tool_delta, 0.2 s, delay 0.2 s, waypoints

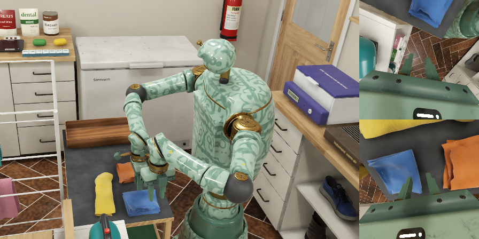R -77 1088 1329, 2 100 -9, -29 9 95, 36. L 0 962 1119, 0 100 0, 90 0 44, 31. Base. Camera 1132, 4 50 87, 100 -8 0

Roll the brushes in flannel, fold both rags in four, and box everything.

R500486509500500500499 L501500500 B500500500
